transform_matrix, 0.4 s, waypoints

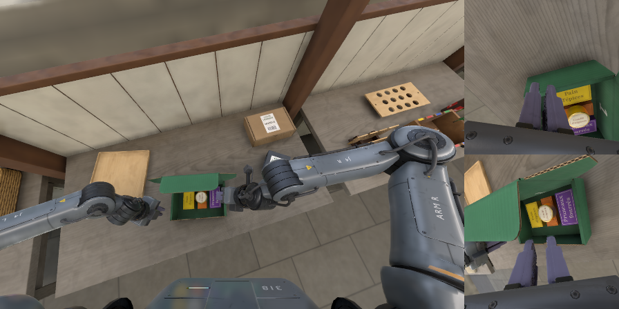R 280 38 246, 9 55 -83, -2 -84 -55, 18. L 230 312 131, 0 -10 -100, 92 -39 4, 10. Base. Head 0 69. Camera 216 0 840, 36 0 -93, 0 -100 0
right matrix: 0.996 -0.016 0.088 0.280 -0.062 -0.835 0.547 0.038 0.064 -0.550 -0.833 0.246; gripper: 0.018
left matrix: 0.390 0.921 0.001 0.230 0.916 -0.388 -0.097 0.312 -0.088 0.039 -0.995 0.131; gripper: 0.010
base: 0.000 0.000 0.000
head: -0.001 1.200

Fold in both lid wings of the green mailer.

right matrix: 0.926 -0.371 0.065 0.318 -0.340 -0.750 0.567 -0.064 -0.162 -0.548 -0.821 0.239; gripper: 0.052
left matrix: 0.314 0.949 0.017 0.252 0.912 -0.296 -0.284 0.374 -0.264 0.105 -0.959 0.156; gripper: 0.059
